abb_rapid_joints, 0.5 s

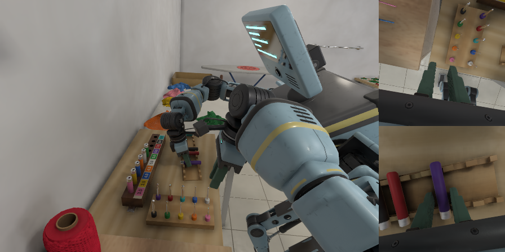R joints 128 18 -106 85 -66 88 54, 481 -78 27, -33 -6 -94, -17 99 0, 27. L joints 151 61 -87 132 -74 97 -108, 395 252 225, 26 1 -97, 1 -100 -1, 21. Torso joints 345. Base. Camera 441 647 567, 5 -89 -45, -100 -8 4
T_ROB_R: MoveAbsJ [128.3,18.0,-105.8,85.5,-66.0,88.5,54.0], vmax, fine, tool0;
T_ROB_R: g_MoveTo 27.4;
T_ROB_L: MoveAbsJ [151.1,61.3,-86.9,132.1,-74.1,97.5,-107.7], vmax, fine, tool0;
T_ROB_L: g_MoveTo 21.0;
Set_torso [345.2];
Set_base [0.0,0.0,0.0];

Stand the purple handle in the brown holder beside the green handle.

T_ROB_R: MoveAbsJ [128.1,18.0,-105.8,85.3,-66.1,88.4,53.9], vmax, fine, tool0;
T_ROB_R: g_MoveTo 0.4;
